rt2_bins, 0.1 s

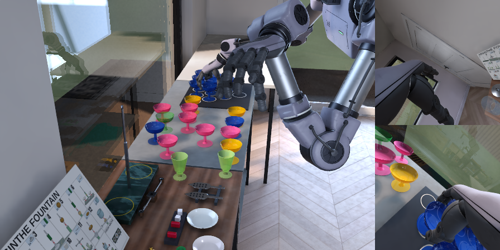R 425 -671 75, 0 0 -100, 100 -9 0, 66, tips 15 6 124, 24 86 125, 5 88 125, -12 43 56, -28 40 51. L 387 465 476, 10 57 -81, -68 -56 -48, 96, tips 15 12 123, 26 -105 124, 5 -106 125, -16 -106 122, -40 -102 103. Base. Camera 470 1165 762, 3 -90 -44, -100 -3 -1

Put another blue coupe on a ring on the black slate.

0 128 128 127 128 128 128 78 128 128 128 128 128 128 128 128 128 128 128 128 128 128 128 128 128 128 128 128 128 0 128 128 128 128 128 128 128 128 128 128 128 128 128 128 128 128 128 128
